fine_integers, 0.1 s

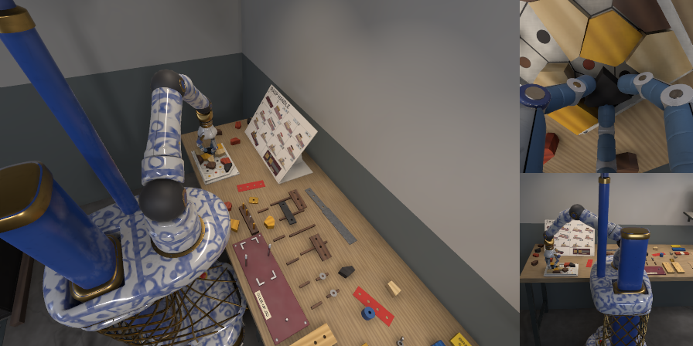R 298 499 32, 0 0 -100, -35 94 0, 26, tips 0 -20 146, 19 11 146, -19 11 147. Base. Camera 109 -413 842, 32 60 -74, 90 -43 4
29793,49928,3160,5572,-30904,48,2618,0,-2039,14637,1854,1053,14613,-1862,1089,14661,0,0,0

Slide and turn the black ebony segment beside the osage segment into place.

29797,49927,3158,5572,-30903,49,1119,0,-1669,14501,1406,814,14458,-1364,790,14360,24,-14,0
